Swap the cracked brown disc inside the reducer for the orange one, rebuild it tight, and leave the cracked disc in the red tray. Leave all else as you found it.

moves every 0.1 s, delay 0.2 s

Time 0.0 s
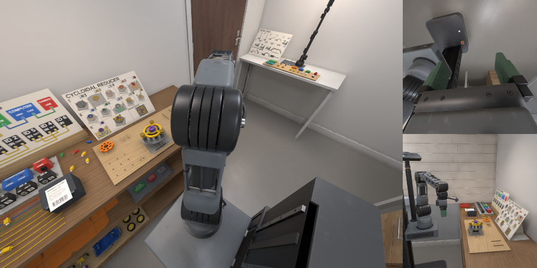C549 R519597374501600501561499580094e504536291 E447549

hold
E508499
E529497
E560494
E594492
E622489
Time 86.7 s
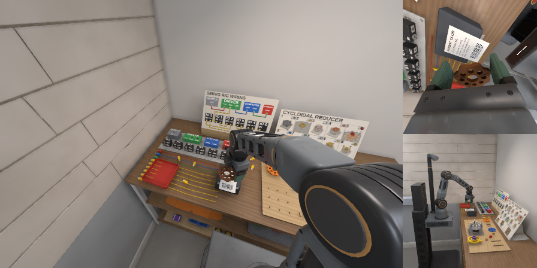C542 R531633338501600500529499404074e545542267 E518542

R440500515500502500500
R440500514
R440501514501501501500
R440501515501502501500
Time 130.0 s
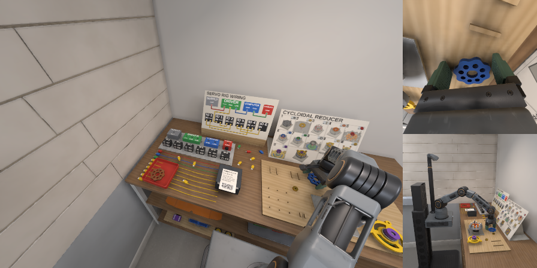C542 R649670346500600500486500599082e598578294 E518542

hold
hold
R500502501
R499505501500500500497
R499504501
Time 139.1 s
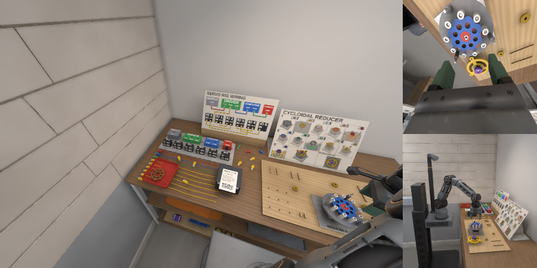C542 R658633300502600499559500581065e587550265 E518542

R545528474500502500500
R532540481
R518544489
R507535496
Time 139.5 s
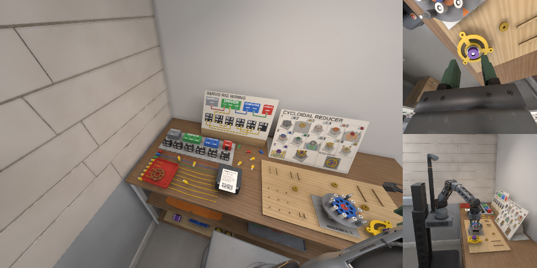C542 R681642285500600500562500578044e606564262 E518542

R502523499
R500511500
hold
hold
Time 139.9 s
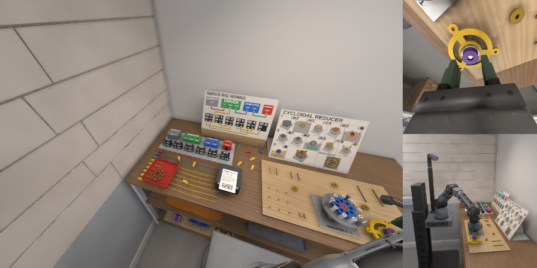C542 R684654283501600500562500578044e610569263 E518542

R500507501500501500500
R500514501
R500516501
R500512501
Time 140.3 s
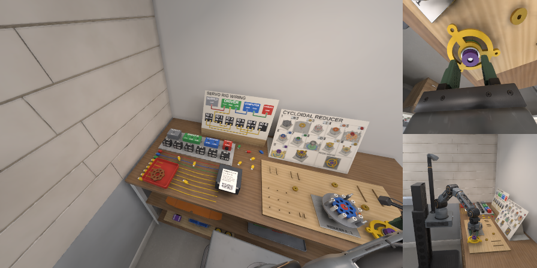C542 R684656283501600500563500578044e610569263 E518542

R499507500
hold
R500500500
R500500500500500500460
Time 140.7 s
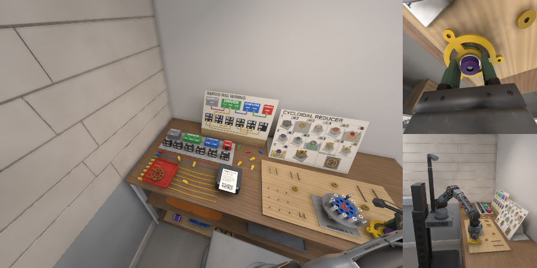C542 R684661284501600500563500578044e612572263 E518542

R500500500500500500460
R500500500500500500460
hold
R500500500500500500460
R500499500500500500464
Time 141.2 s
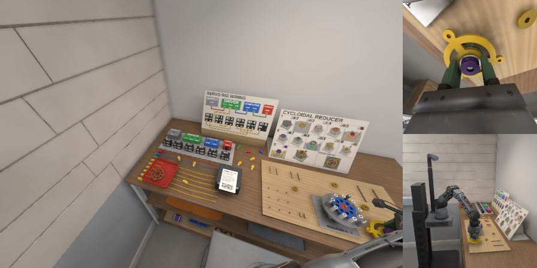C542 R684661284501600500563500578038e612572263 E518542

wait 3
R500500500
hold
hold
R500488500
R500476500
R500462500
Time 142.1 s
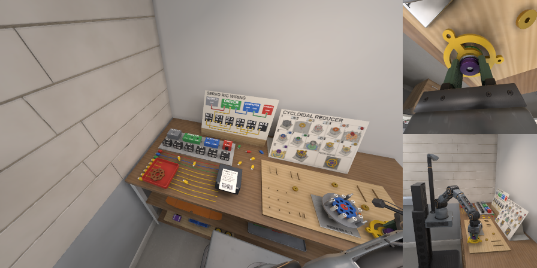C542 R684660284501600500563500578035e611571263 E518542

R499453501
R496447503
R490449505
R480456511500499500500
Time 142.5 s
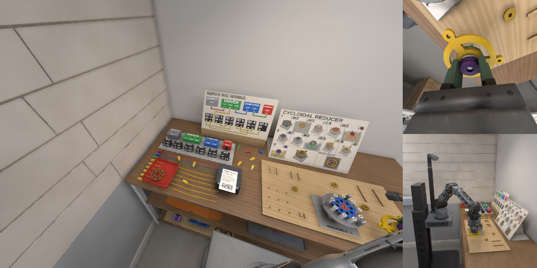C542 R684641284501600500563499578035e606564262 E518542

R469465518
R460478524
R456489526
R454497527500499501500
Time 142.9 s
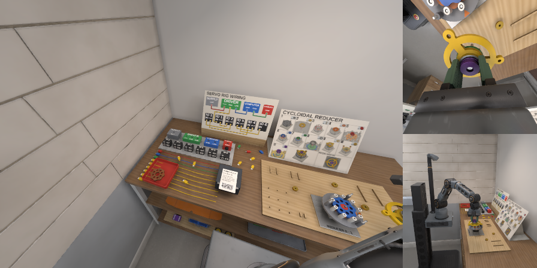C542 R674626290502600500562499578035e598557262 E518542

R454501527
R460512523
R469522518
R483527510
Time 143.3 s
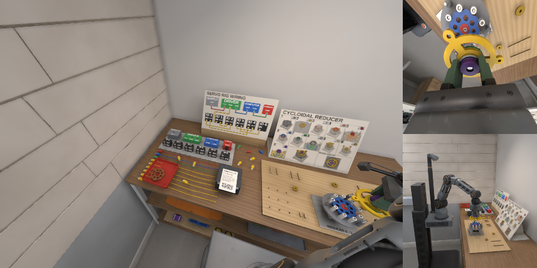C542 R655626301501600500562499579035e585549263 E518542

R495525503
R500515500500500500500
hold
hold
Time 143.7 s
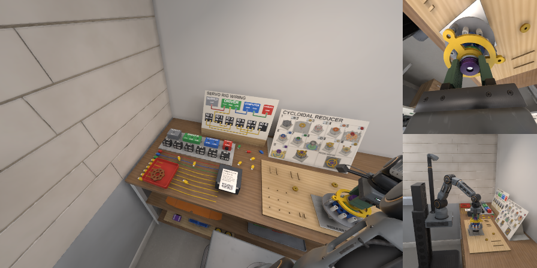C542 R649636305501600500562500579035e583548266 E518542

hold
R500500500
R500501500
R500502500
R500504500
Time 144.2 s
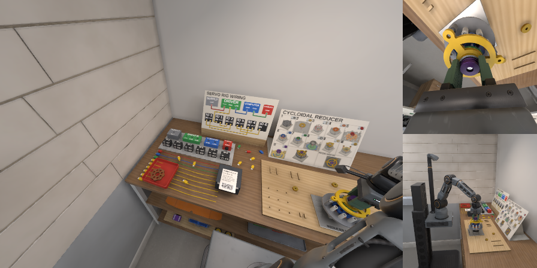C542 R649637305501600500562500579035e583549266 E518542

R500505500
R500505500500501500500
R500505500500502500500
R500505500500502500500
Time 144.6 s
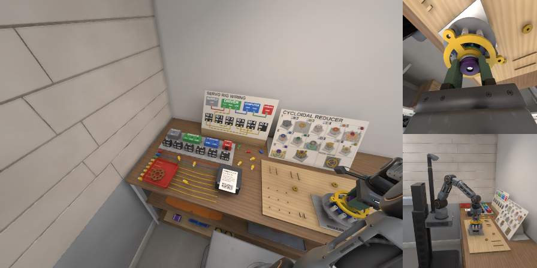C542 R649638305501600500562500579035e584549266 E518542

R500505500
R500505500
R500505500
R500505500
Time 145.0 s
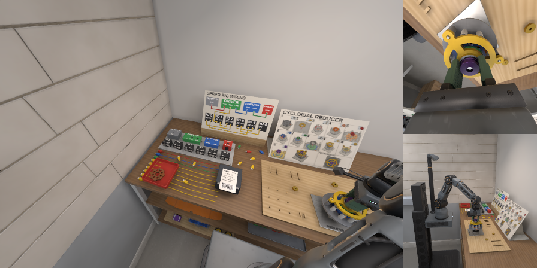C542 R649641305501600500563500577035e585550267 E518542

R500505500
R500506500
R500506500
hold
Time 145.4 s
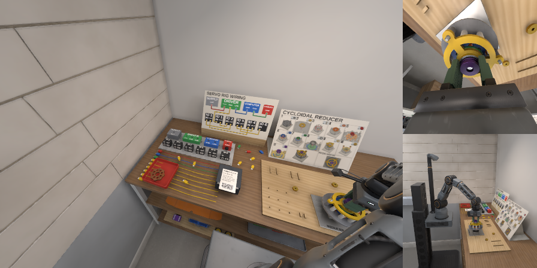C542 R649643305501600500563500577035e586551267 E518542

hold
R500501500500500500510
R500501500500500500509
hold
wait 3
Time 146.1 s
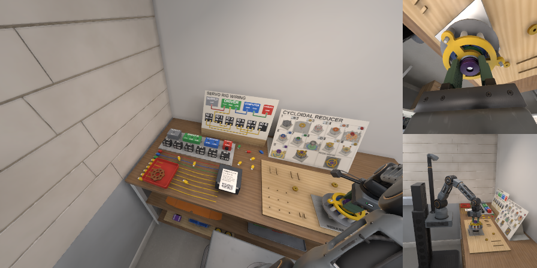C542 R649644305501600500563499577035e586551267 E518542

hold
hold
R500498500
R500490500
R503481501500500500489
